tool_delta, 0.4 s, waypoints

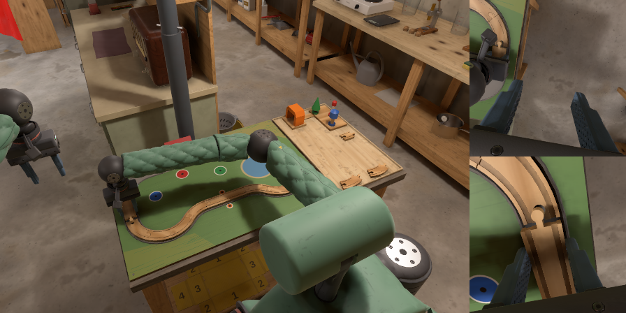R -398 918 712, 0 100 0, -91 0 -42, 39. L -502 601 587, 0 100 0, -91 0 -42, 54. Base. Camera 965, -1 68 73, 100 2 0

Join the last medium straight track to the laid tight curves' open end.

R500501511500499500486 L500500500 B500500500
